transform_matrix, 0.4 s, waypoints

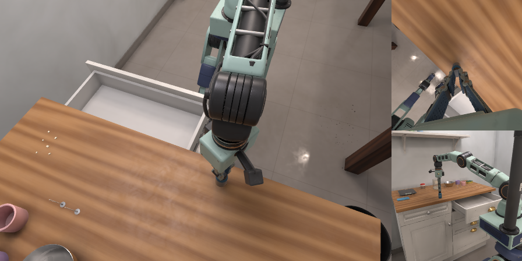R 687 152 993, 1 0 -100, 89 -45 1, 12. Camera 876 181 1514, -45 -22 -87, -38 92 -4
matrix: 0.452 0.892 0.006 0.687 0.892 -0.452 -0.001 0.152 0.002 0.006 -1.000 0.993; gripper: 0.012

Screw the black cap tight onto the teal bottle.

matrix: 0.462 0.887 -0.003 0.688 0.887 -0.462 -0.004 0.152 -0.005 -0.001 -1.000 0.995; gripper: 0.018
